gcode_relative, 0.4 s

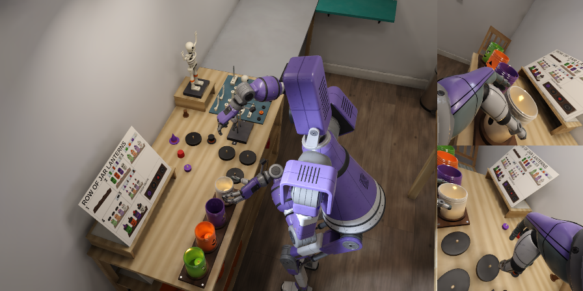R 494 -192 200, -1 0 -100, 75 66 -1, 33, tips 15 14 124, 15 80 126, 6 43 74, -10 40 66. L 403 59 115, 93 -1 -36, -1 -100 0, 96, tips 15 9 124, 21 -102 125, 3 -103 126, -13 -103 122. Base. Camera 54 939 1552, 26 -59 -77, -94 -34 -6

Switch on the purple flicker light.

T1 G91 G1 X73.8 Y61.8 Z-58.0 A0.0 B-0.1 C-4.9 S33.1
T2 G91 G1 X-3.7 Y0.3 Z7.8 A0.0 B0.0 C0.0 S95.8
